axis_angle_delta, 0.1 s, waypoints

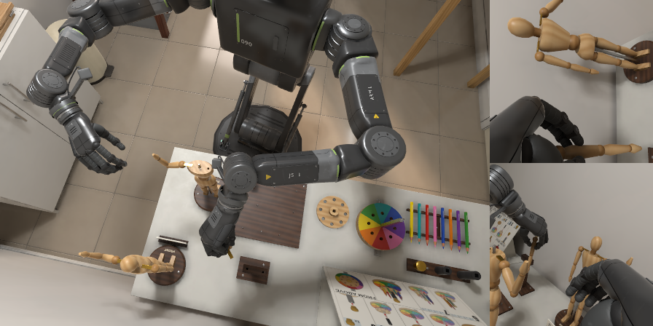R 535 -185 313, -6 57 -82, 68 62 38, 50, tips 15 14 125, 21 79 126, 4 80 125, -12 80 122, -27 82 109. L 618 159 265, 28 46 -84, -86 50 -1, 10, tips 15 -33 124, 24 -57 125, 6 -59 125, -10 -43 56, -22 -42 51. Base. Camera 645 222 1033, -30 -14 -94, -43 90 0

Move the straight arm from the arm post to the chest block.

right position: 0.0 0.0 0.0; rotation: -0.17 -0.97 -0.17 0.6; gripper: 4.9; thumb: 0.0 0.0 0.0; index: 0.0 -0.1 0.0; middle: 0.0 0.0 0.0; ring: 0.0 0.0 0.0; little: 0.0 0.0 0.0
left position: -1.7 -0.9 0.7; rotation: -0.02 0.00 -1.00 14.3; gripper: 0.0; thumb: 0.0 -1.2 -0.4; index: -0.1 0.6 -0.2; middle: 0.0 0.7 -0.3; ring: -0.1 0.0 0.0; little: 0.1 0.1 0.1
base: 0.0 0.0 0.0
